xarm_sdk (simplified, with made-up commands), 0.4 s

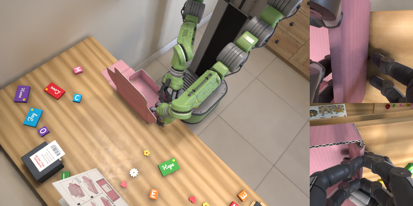R 614 109 92, 43 24 -87, -2 97 25, 0, tips 18 -3 145, 18 5 147, -18 3 146, -18 -7 146. L 671 115 24, -1 -37 -93, 3 93 -37, 24, tips 18 20 147, 18 -20 147, -18 -20 147, -18 20 146. Base. Camera 1129 355 1140, -40 -24 -89, -70 70 13
right.set_servo_cartesian([613.7, 108.9, 91.7, 163.8, 24.7, 174.5])
right.set_gripper_position(0)
right.move_thumb(17.8, -2.9, 145.0)
right.move_index(18.4, 4.7, 147.4)
right.move_middle(-18.4, 2.7, 146.4)
right.move_ring(-18.4, -6.7, 146.3)
left.set_servo_cartesian([670.8, 115.2, 23.7, -158.1, 0.1, 178.1])
left.set_gripper_position(164)
left.move_thumb(18.2, 19.9, 146.8)
left.move_index(18.4, -20.5, 146.6)
left.move_middle(-18.4, -20.5, 146.6)
left.move_ring(-18.4, 19.7, 146.4)
base.move(0.0, 0.0, 0.0)

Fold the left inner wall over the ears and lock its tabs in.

right.set_servo_cartesian([612.2, 106.4, 88.7, 164.6, 24.4, 174.8])
right.move_thumb(18.9, 17.7, 132.2)
right.move_index(18.4, -30.6, 122.3)
right.move_middle(-18.4, -31.1, 122.5)
right.move_ring(-18.4, 27.1, 123.5)
left.set_servo_cartesian([669.6, 115.0, 18.1, -158.1, 0.0, 178.1])
left.set_gripper_position(166)
left.move_thumb(18.2, 20.0, 146.8)
left.move_index(18.4, -20.1, 146.4)
left.move_middle(-18.4, -20.9, 147.0)
left.move_ring(-18.4, 19.8, 146.3)
base.move(0.1, -0.1, 0.0)
